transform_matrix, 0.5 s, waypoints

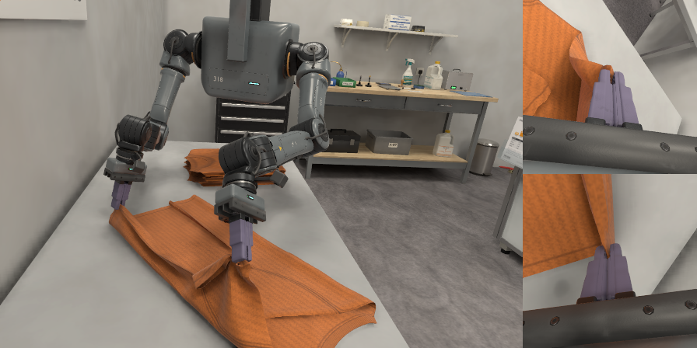R 577 -139 864, 24 -13 -96, 85 -45 27, 4. L 812 305 957, 69 33 -64, 71 -49 51, 3. Base. Camera 1397 501 1344, -90 -27 -35, -31 95 8
right matrix: 0.470 0.851 0.236 0.577 0.883 -0.452 -0.129 -0.139 -0.003 0.268 -0.963 0.864; gripper: 0.004
left matrix: 0.142 0.705 0.695 0.812 0.807 -0.489 0.331 0.305 0.573 0.513 -0.638 0.957; gripper: 0.003
base: 0.000 0.000 0.000

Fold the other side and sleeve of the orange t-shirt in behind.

right matrix: 0.470 0.809 0.352 0.550 0.883 -0.430 -0.191 -0.125 -0.003 0.401 -0.916 0.857; gripper: 0.007
left matrix: -0.024 0.743 0.669 0.759 0.895 -0.283 0.346 0.333 0.446 0.607 -0.658 0.934; gripper: 0.000
